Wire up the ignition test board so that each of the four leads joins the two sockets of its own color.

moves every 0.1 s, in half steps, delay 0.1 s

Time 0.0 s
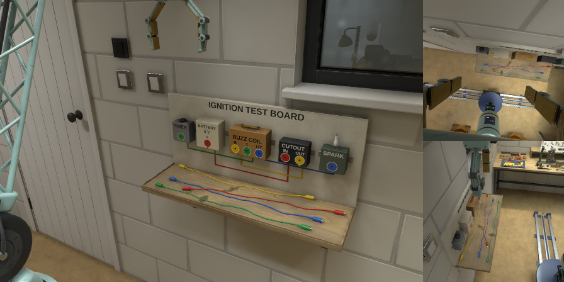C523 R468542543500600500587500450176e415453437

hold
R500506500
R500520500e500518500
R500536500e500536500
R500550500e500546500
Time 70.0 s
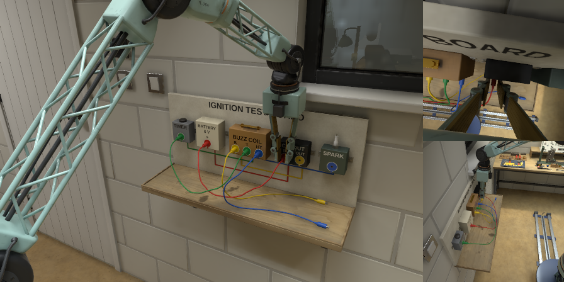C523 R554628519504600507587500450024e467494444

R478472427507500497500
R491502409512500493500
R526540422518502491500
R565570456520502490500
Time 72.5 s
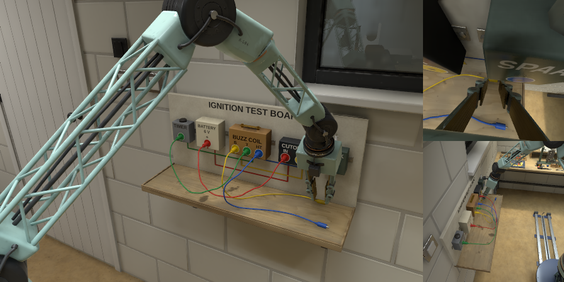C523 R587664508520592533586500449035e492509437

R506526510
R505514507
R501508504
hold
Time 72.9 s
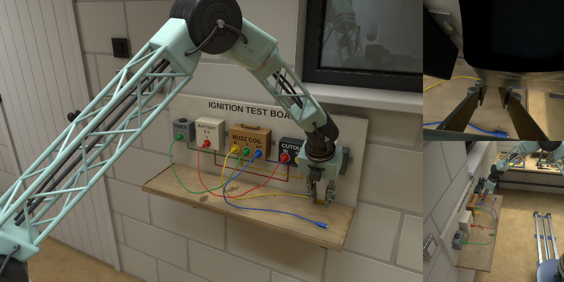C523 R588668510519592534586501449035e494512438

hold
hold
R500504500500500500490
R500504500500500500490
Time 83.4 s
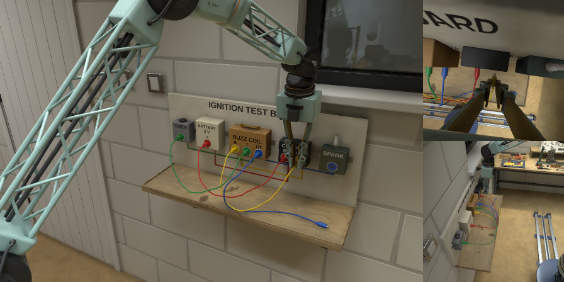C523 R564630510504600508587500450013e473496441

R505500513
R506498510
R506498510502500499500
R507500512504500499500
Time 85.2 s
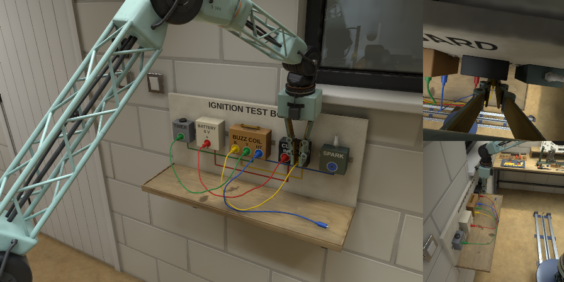C523 R566630513505600507587500450013e474498443

hold
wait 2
R499500498500500500510
hold
hold
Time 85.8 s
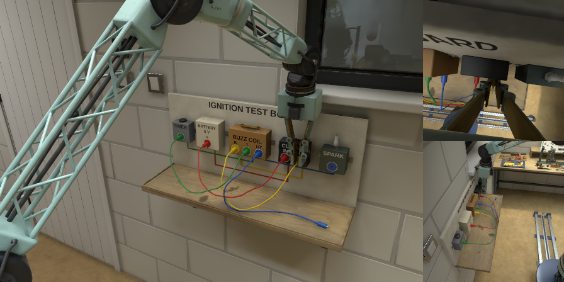C523 R566630513505600508587500450015e474498443

hold
R500498500
R497482493
R493460481500502500500
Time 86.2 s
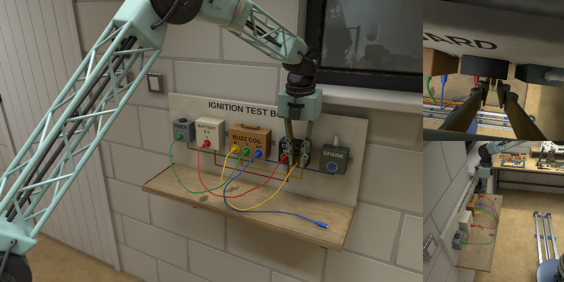C523 R566629513505600508587500450024e474497442

R499460464500520500500
R513480454500542500500
R522508451499556503500
R521518455499558503500
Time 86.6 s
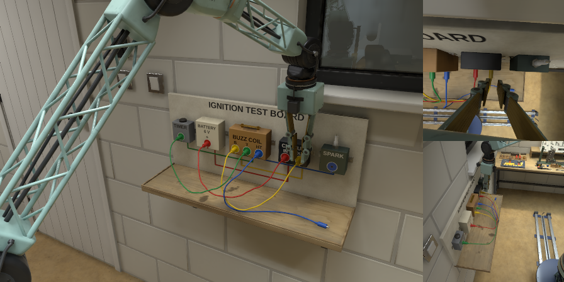C523 R567624505506600507575500434024e472493437

R519526461500560500500
R519536465500560500500
R518542468498560501500
R517546472497558499500
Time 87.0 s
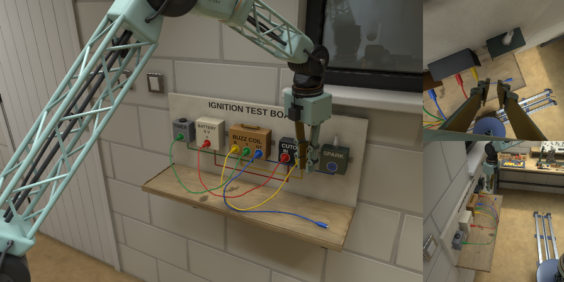C523 R570629497508600504540501408024e475495435

R513548472497558499500
R513548472499558498500
R515548471499560498500
R515548471500560500500
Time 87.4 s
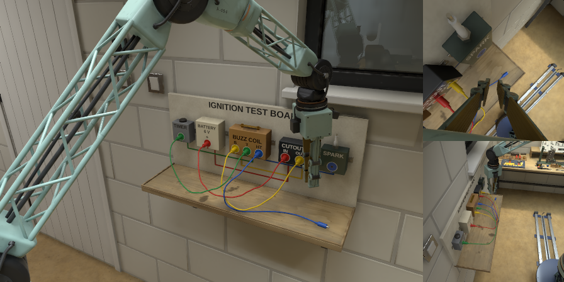C523 R573640491508600500499500400024e479498436

R515548473500560500500
R515548473500558500500
R513554473499554498500
R513564473499548498500
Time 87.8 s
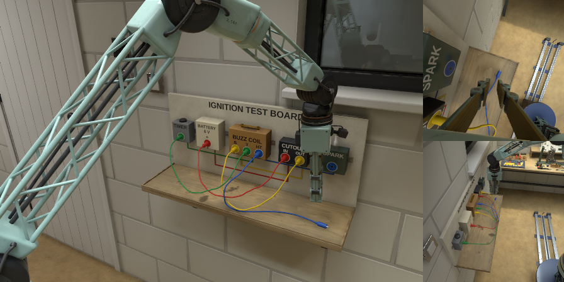C523 R576650485507600497457500410024e485503437

R511564483499532498500
R505554492
R501532497
R502512499
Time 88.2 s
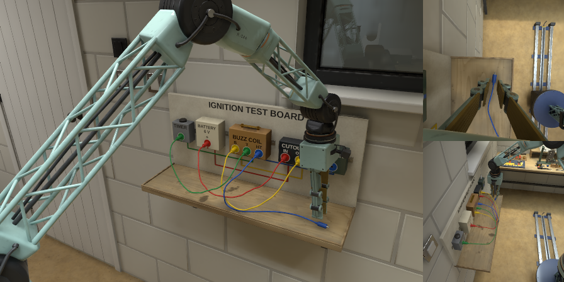C523 R578662482507600495440500420024e490509438

hold
hold
R499514498498500501500
R499528498
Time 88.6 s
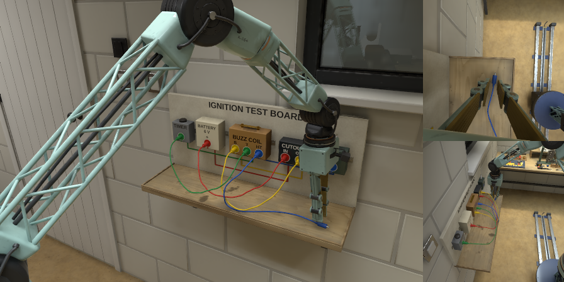C523 R578663482507600495441500419024e490509438

R502536499
R501526497
R502516499
hold
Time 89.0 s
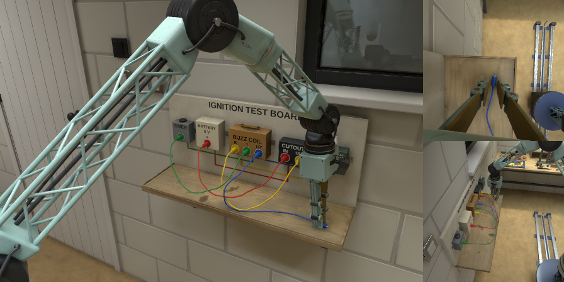C523 R579669481507600494441500419024e492512440

R500504500
R499502498500500500477
hold
hold
R500502500
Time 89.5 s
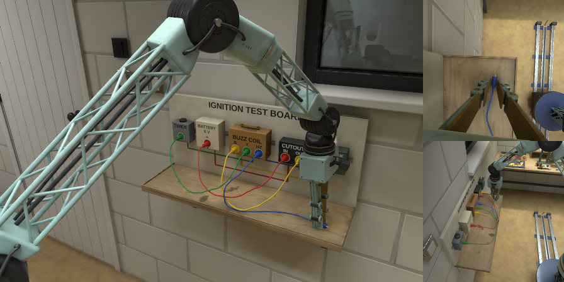C523 R579669481507600495441500419014e492512440

hold
hold
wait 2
R499476503
R497452503500496500500
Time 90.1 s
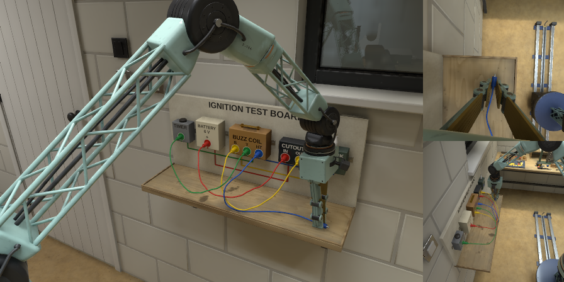C523 R578669481507600494441500419013e492511439

R498436507500478500500
R504442509500458500500
R508452510501446502500
R508456510501442502500
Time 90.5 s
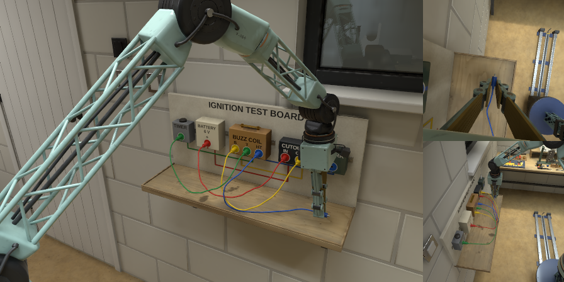C523 R578657483508600496458500409013e487506437

R508462510500442500500
R508466510500442500500
R508464510500442500500
R508462510500442500500
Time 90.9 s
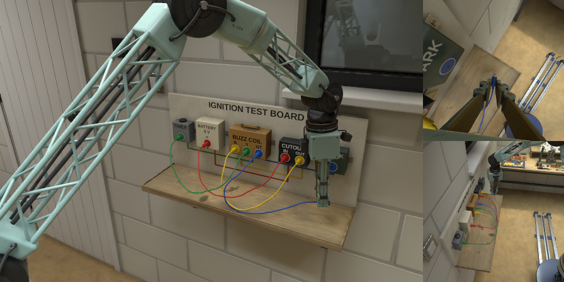C523 R580649485509600500500500400013e485503435

R508462510500442500500
R508462510500442500500
R506466510501442502500
R507464512501442502500
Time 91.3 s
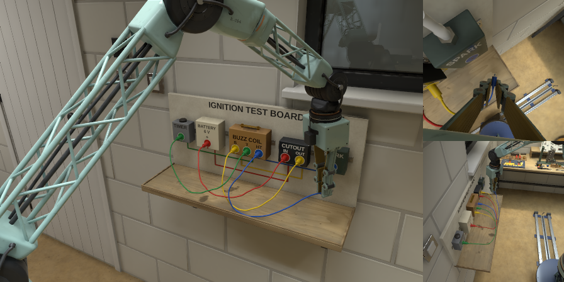C523 R582641487508600503541499409013e484501433

R508464510502442499500
R509464512502442499500
R509464512500444500500
R510468515500450500500
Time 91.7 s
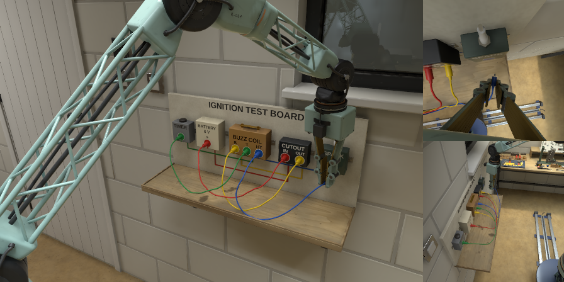C523 R583634489506600507575500434013e484501432

R514480525500468500500
R518492531500486500500
R514502525500496500500
hold
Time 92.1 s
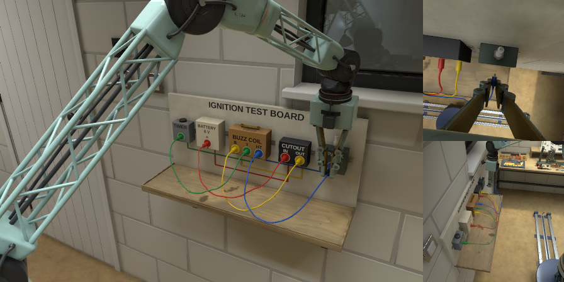C523 R587630494504600507587500450013e487504435

hold
R500500500
hold
hold
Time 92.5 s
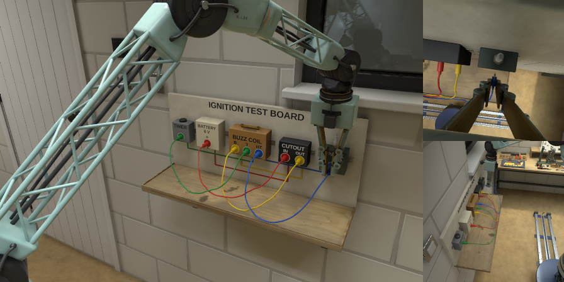C523 R587630495505600508587500450013e487504434

R503500507
R508500514501500502500
R508500516
R507502512
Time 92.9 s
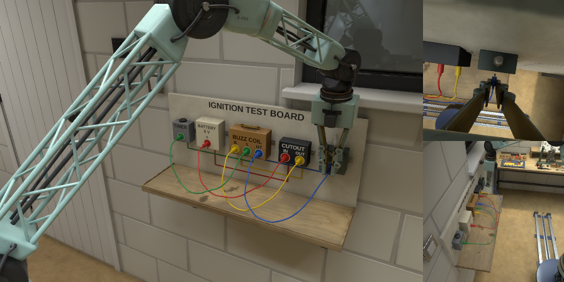C523 R588630497504600508587500450013e488506436

R504500511
R506500510
R506500510502500499500
R507500512
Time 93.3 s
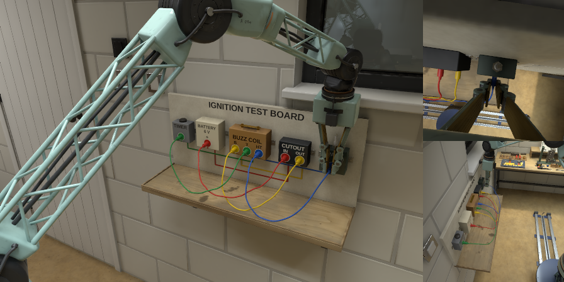C523 R589630498504600508587501450013e489507437

R508500516503500497500
R511500517
hold
hold
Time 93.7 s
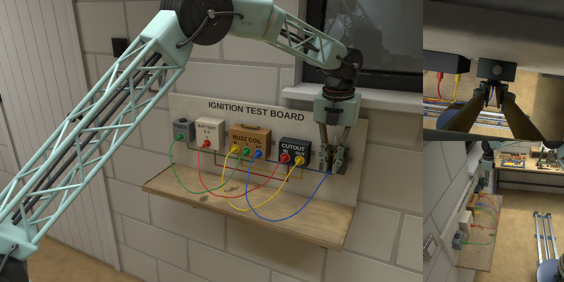C523 R589630499504600507587500450013e489508438

hold
R503500503502500499500
R499500498500500500500
R499500496
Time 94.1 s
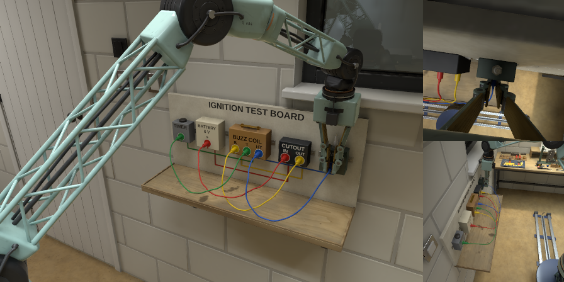C523 R589630499504600508587501450013e489508437

hold
hold
hold
R500500500500500500500
hold
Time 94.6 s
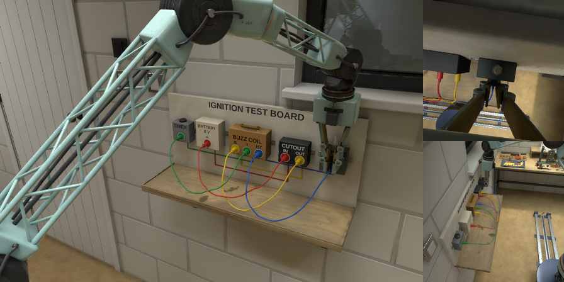C523 R589630499504600508587500450013e489508437

hold
hold
R500500500500500500510
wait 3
R498490494
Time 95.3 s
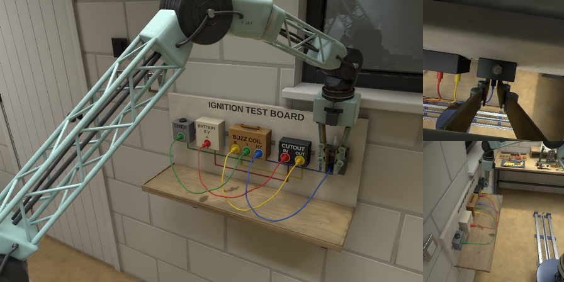C523 R589630499504600508587500450024e489508437

R490470485
R474446471500500500537
R447432456
R420430443
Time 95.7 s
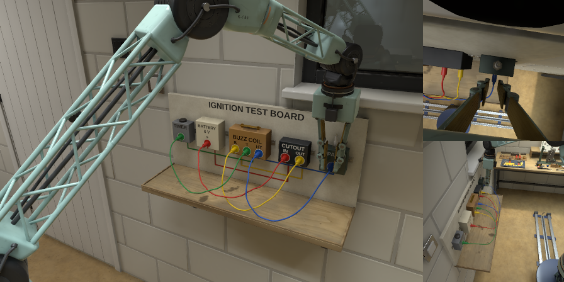C523 R586623495505600508587500450039e482499432

R407428435
R405430436
R408434439
R417442446
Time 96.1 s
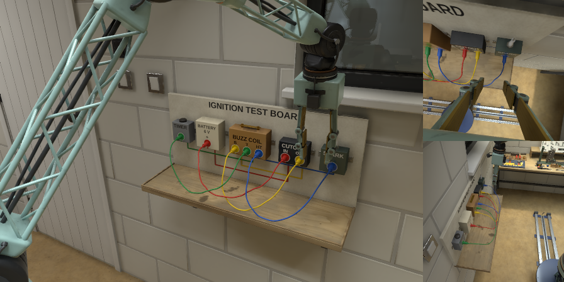C523 R567608483506599509587499450061e463481420

R439456459
R463474476
R483490489
hold
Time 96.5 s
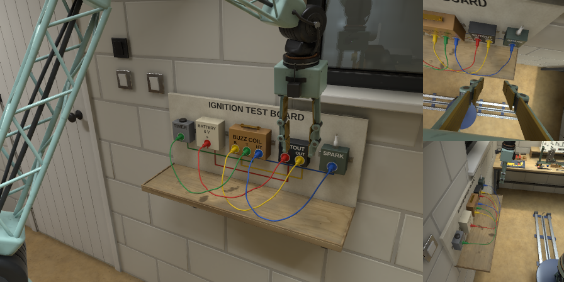C523 R555600475506599509587499450060e453475415

hold
hold
hold
hold
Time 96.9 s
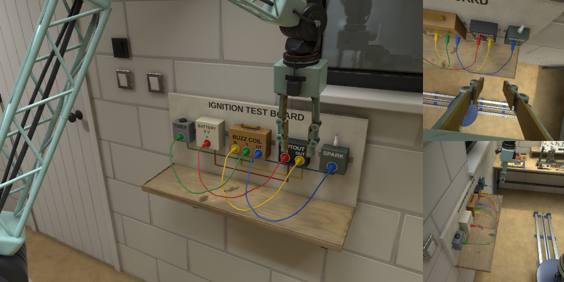C523 R555600475504600508587500450061e454475416

hold
hold
hold
hold
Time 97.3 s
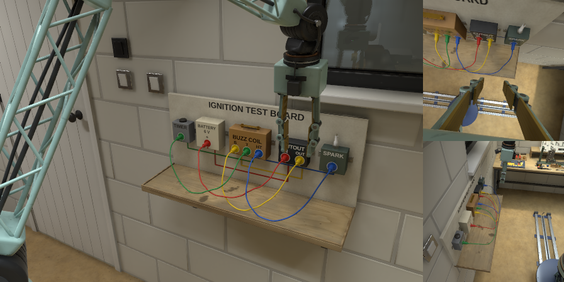C523 R555600475504600508587500450061e455475416

hold
hold
hold
hold
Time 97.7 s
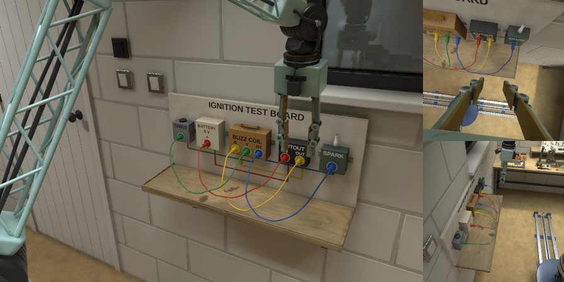C523 R555600475504600508587500450061e455475416

done
